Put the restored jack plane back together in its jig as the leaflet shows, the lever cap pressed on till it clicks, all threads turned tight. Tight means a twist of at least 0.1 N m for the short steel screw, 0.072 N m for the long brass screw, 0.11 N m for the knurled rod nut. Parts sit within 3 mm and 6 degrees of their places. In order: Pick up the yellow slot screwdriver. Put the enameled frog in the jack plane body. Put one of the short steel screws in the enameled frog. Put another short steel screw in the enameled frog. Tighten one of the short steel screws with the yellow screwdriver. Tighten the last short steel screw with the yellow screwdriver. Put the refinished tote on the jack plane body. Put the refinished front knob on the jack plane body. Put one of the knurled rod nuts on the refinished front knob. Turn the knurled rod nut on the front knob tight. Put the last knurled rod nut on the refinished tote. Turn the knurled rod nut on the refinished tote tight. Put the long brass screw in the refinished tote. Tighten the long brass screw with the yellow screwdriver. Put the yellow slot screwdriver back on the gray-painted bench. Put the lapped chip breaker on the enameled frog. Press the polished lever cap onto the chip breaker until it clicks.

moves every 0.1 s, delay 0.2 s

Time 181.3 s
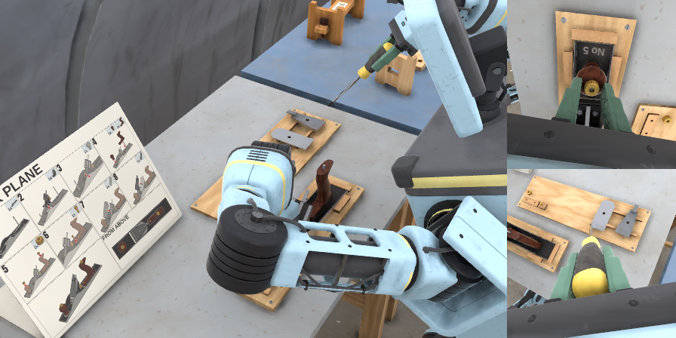C539 R571694583435576497496500600029e676683602 L507736476500600501423500563026e498662402

hold
L500500500500508500500e500499499
L500500500501530500500
L500500500501550500504e499504498
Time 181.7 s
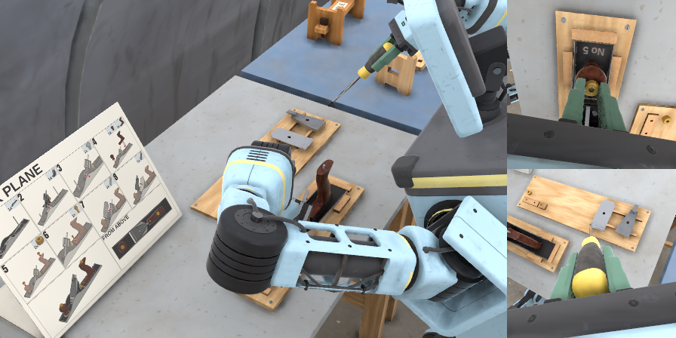C539 R571694583435576497496500600029e676683602 L506736476500600501423500564017e498662402

L500500500501557500500
L500500500501559500500e499505499
L500500500501559500500
L500500500501558500500
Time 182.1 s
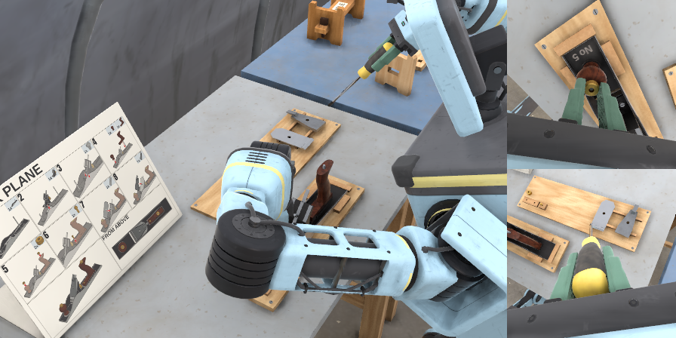C539 R571694583435576497496500600029e676682602 L506736476501600501486499599017e497663402

L500500500501559500500e499504499
L500500500501558500500
L500500500501558500500
L500500500501559500500e499505498
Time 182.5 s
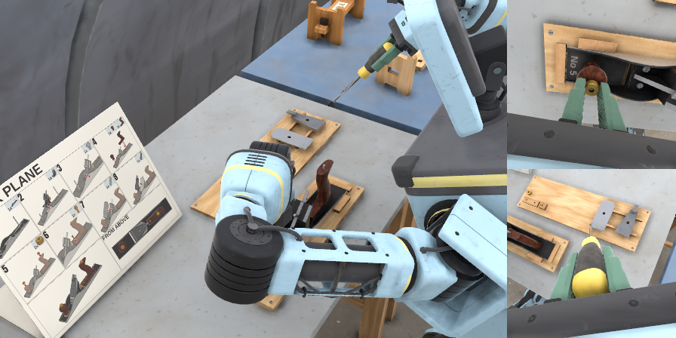C539 R571694583435576497496500600029e676682602 L506736476501600501568499573017e497665401

L500500500501558500500
L500500500501553500500e500502499
L500500500500538500500
L500500500500525500500
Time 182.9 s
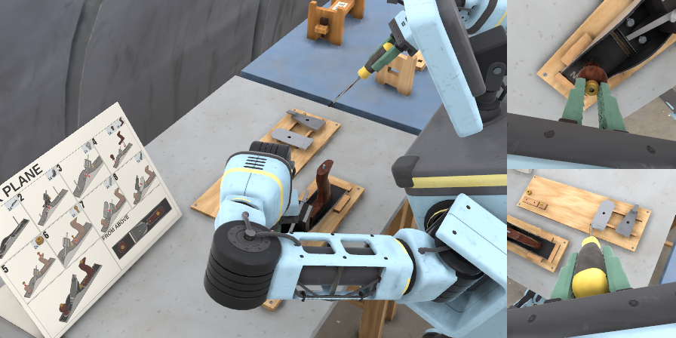C539 R571694583435576497496500600029e676682602 L506736476501600501600499494017e496668401

L500500500500520500500
L500500500501519500500
L500500500501519500500
L500500500500519500500
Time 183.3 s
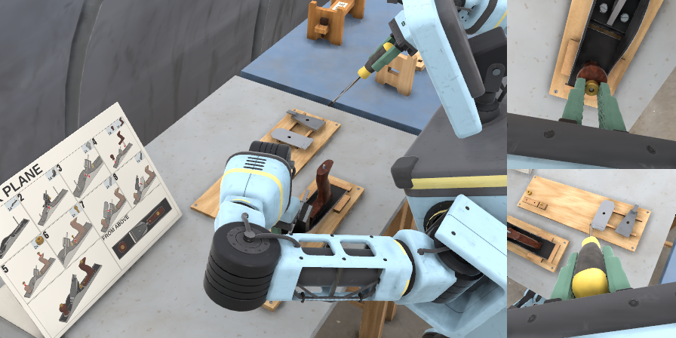C539 R571694583435576497496500600029e676683602 L507736476501600501589500455017e496669401

L500500500500519500500
L500500500500519500500e500498500
L500500500500519500500
L500500500500519500500
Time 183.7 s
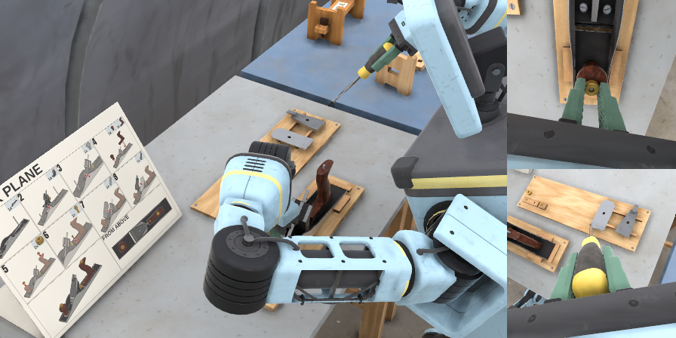C539 R571694583435576497496500600029e676683602 L507736476501600501573500431017e496670400

L500500500500519500500
L500500500501521500500
L500500500501535500500e500501498
L500500500501550501500
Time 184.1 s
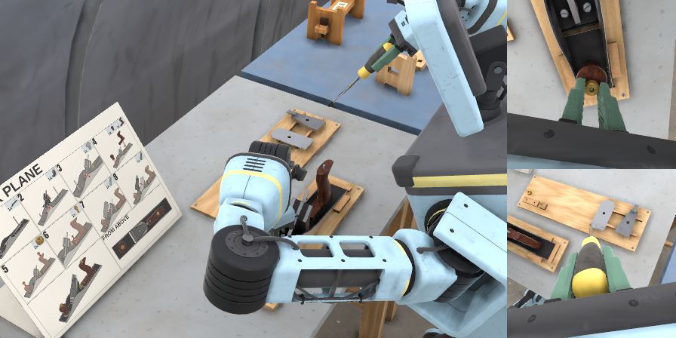C539 R571694583435576497496500600029e676682602 L507736476501600501549500413017e496670401

L500500500500557501500
L500500500500558500500e499503499
L500500500501558500500
L500500500501558500500e500503500
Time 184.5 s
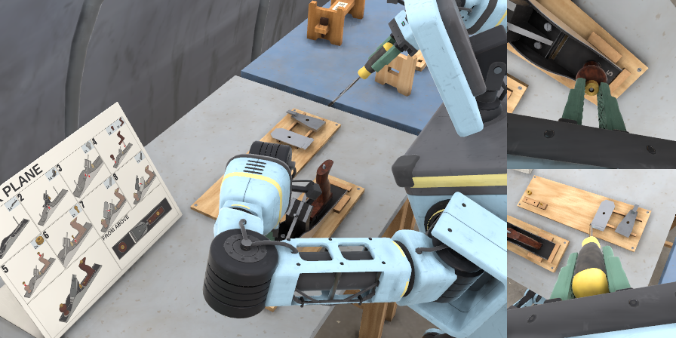C539 R571694583435576497496500600029e676682602 L506736476500600501476501403017e495672400

L500500500500558500500
L500500500500554500510e500501502
L500499500500535500509
hold
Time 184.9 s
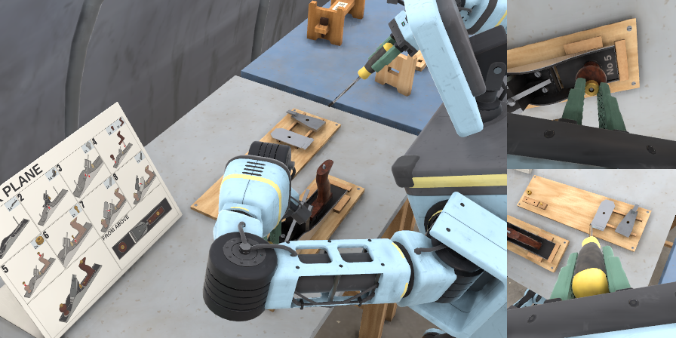C539 R571694583435576497496500600029e676682602 L506737476501600501410501456017e495673400

hold
L500501500500496500500
L500501500500475500500
L500500500500453500500
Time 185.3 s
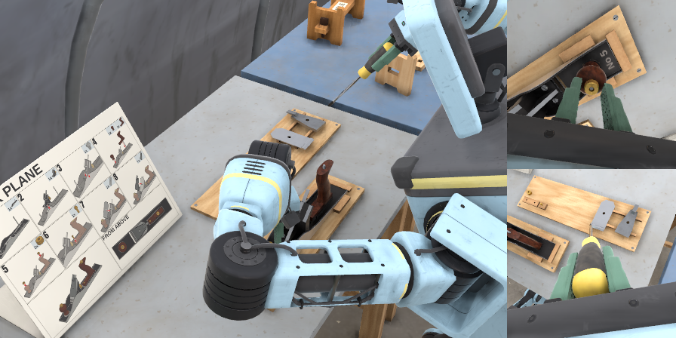C539 R571694583435576497496500600029e676683602 L506736476501600501403501474026e495673400

L500500500500444500500e501495500
L500500500499442500500
L500500500499442500500
L500501500500441500500e501496500
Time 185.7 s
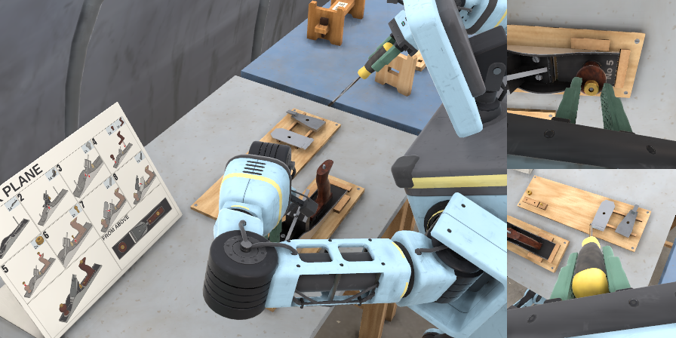C539 R571693583435576497496500600029e676683602 L506736476500600501442501419026e495672400

L500499500500442500500
L501499500500441500500
L500500500500442500500e501496500
L500500500500441499500
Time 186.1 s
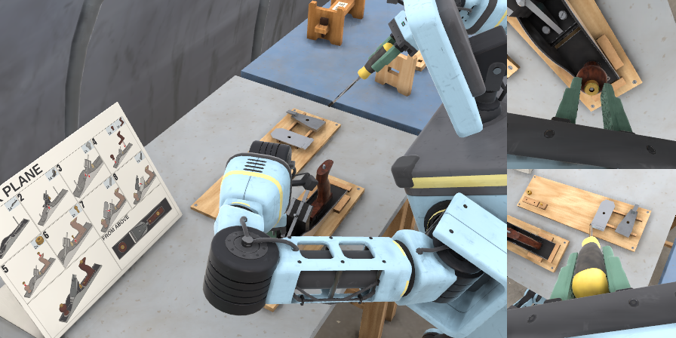C539 R571694583435576497496500600029e676683602 L507736476500600501527501404026e496670400

L500500500500441499500e501496499
L500500499499444500500
L500500500499458500500
L500500500500474500500e501496501
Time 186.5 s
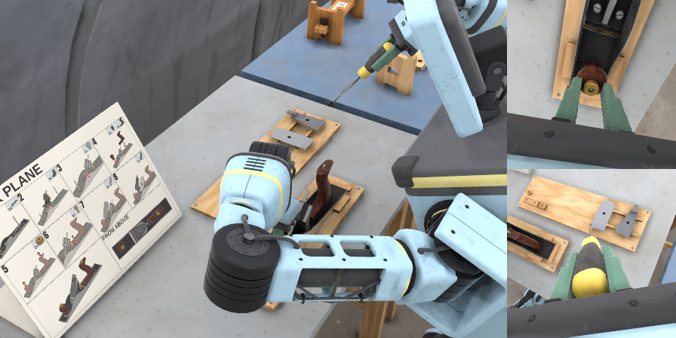C539 R571694583435576497496500600029e676682602 L507736476501600502592500460026e496669400

L500500500500480500500
L500500500500481500500
L500500500500481500500
L500500500500480500500
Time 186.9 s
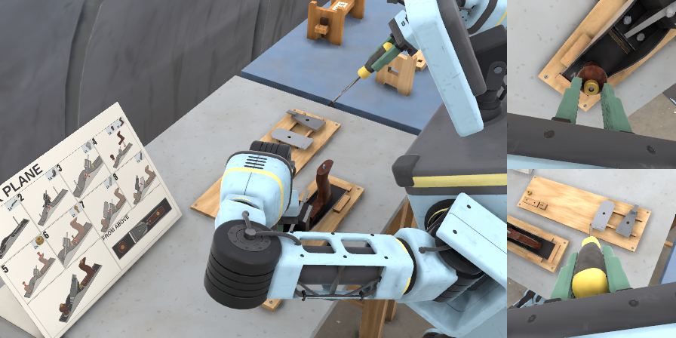C539 R571694583435576497496500600029e676682602 L507736476501600501600499502026e496667401

L500500500499466500500e501495502
L500500500499451500500
L500499500500444500500
L500500499500442500500e502493500
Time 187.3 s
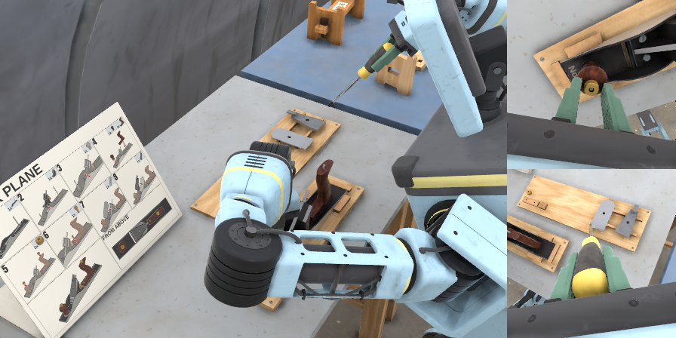C539 R571694583435576497496500600029e676682602 L506736476501600501589499545026e496667401

L500501499499441500500
L500500501499441500500
L500500500499442500500e501495501
L500499500500441500500
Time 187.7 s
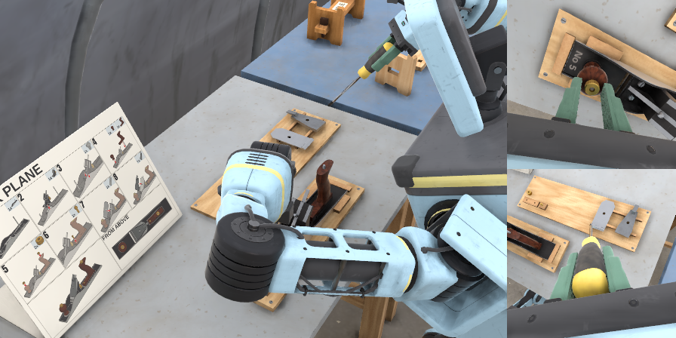C539 R571694583435576497496500600029e676682602 L507736476500600501522499598026e497664401

L500500500500442500500e502493501
L500500500499445500500
L500500500499463500500
L500500500500486500500
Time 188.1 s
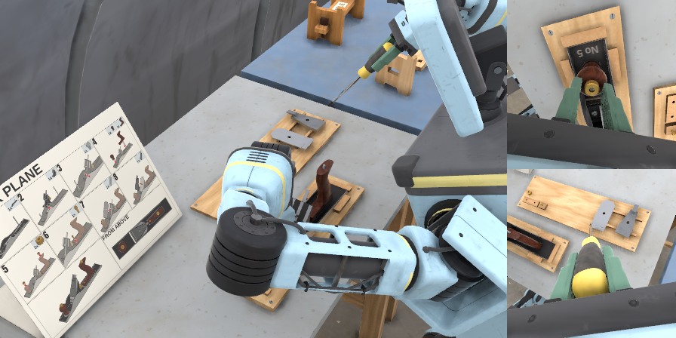C539 R571694583435576497496500600029e676682602 L506736476500600501439499579026e498662402

hold
hold
L500500500500501500484
hold
hold
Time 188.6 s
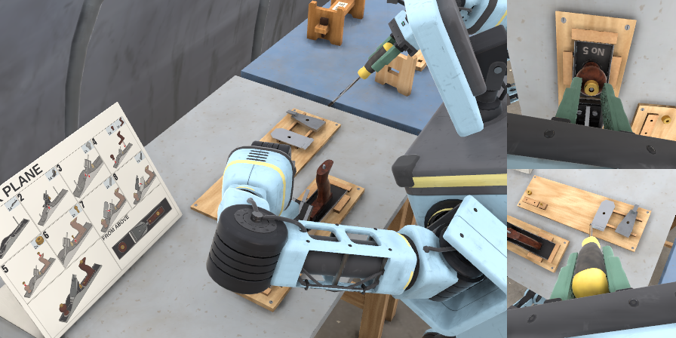C539 R571694583435576497496500600029e676682602 L506736476500600501423499563026e498661402

hold
L500500500500502500500
L500500500500522500500
L500500500500545500500e499503499
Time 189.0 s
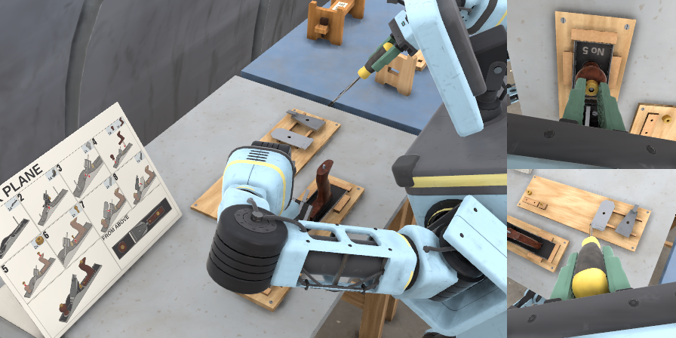C539 R571694583435576497496500600029e676682602 L506736476500600501423499564016e498661402

L500500500501556500500
L500500500501558500500e499505498
L500500500501558500500
L500500500501559500500
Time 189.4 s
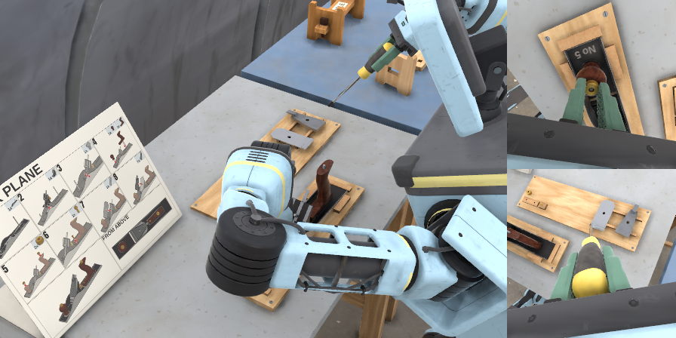C539 R571694583435576497496500600029e676682602 L506736476500600501469499595016e497663402

L500500500501559500500e499505499
L500500500501559500500
L500500500501558500500
L500500500501559500500e499505498
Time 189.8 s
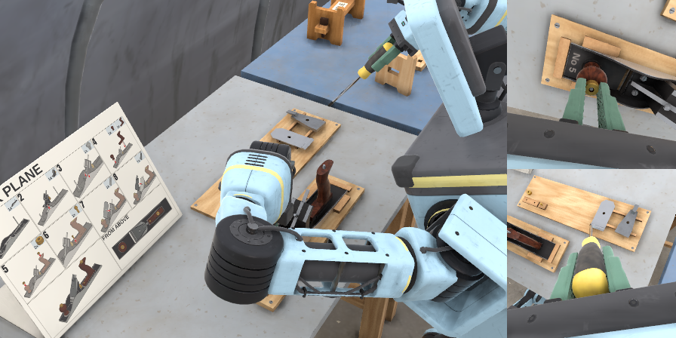C539 R571694583435576497496500600029e676682602 L506736476500600501554499584016e497665401

L500500500501558500500
L500500500500557500500e499503500
L500500500500544500500
L500500500501528500500
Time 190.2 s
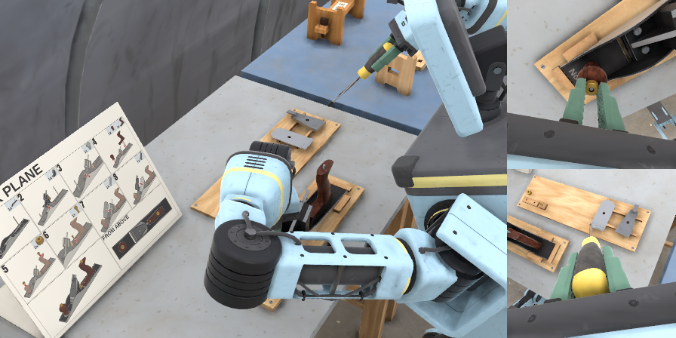C539 R571694583435576497496500600029e676682602 L506736476501600502599499511016e496668401

L500500500501520500500
L500500500500519500500
L500500500500519500500e500499500
L500500500500519500500
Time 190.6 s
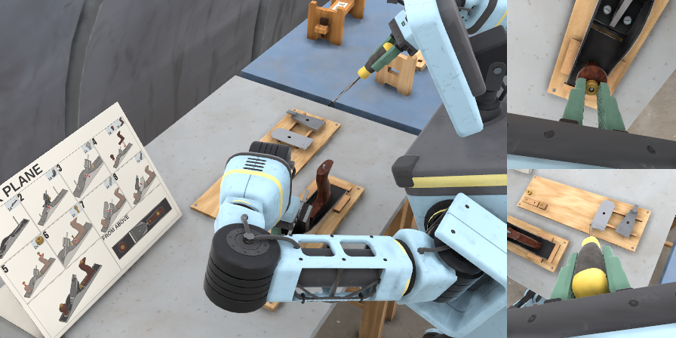C539 R571694583435576497496500600029e676682602 L507736476501600502592500461016e496669400

L500500500500519500500
L500500500500519500500
L500500500500519500500
L500500500500518500500
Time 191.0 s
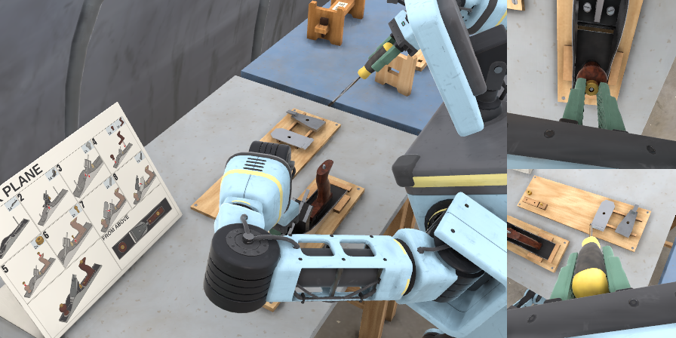C539 R571694583435576497496500600029e676682602 L507736476501600501577500436016e496669401

L500500500501518500500e501498500
L500500500501520500500
L500500500500531501500
L500500500500546501500
